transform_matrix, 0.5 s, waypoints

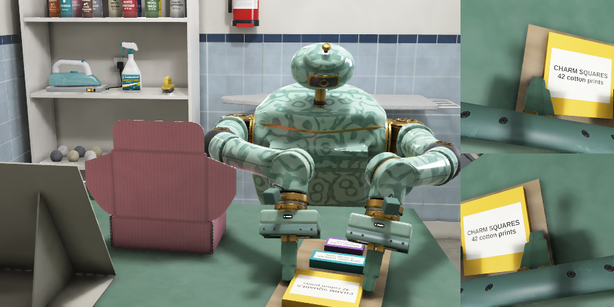R 799 -40 24, 54 2 -84, -13 -99 -10, 0. L 821 106 27, 50 -17 -85, -23 -97 6, 0. Base. Camera 1800 17 500, -96 -16 -24, -17 99 0
right matrix: 0.834 -0.125 0.537 0.799 -0.161 -0.987 0.019 -0.040 0.527 -0.102 -0.843 0.024; gripper: 0.000
left matrix: 0.835 -0.228 0.501 0.821 -0.162 -0.972 -0.173 0.106 0.526 0.063 -0.848 0.027; gripper: 0.000
base: 0.000 0.000 0.000

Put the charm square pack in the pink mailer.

right matrix: 0.843 -0.081 0.531 0.743 -0.129 -0.990 0.054 -0.038 0.522 -0.114 -0.845 0.073
left matrix: 0.840 -0.196 0.506 0.761 -0.127 -0.977 -0.169 0.094 0.528 0.078 -0.846 0.077
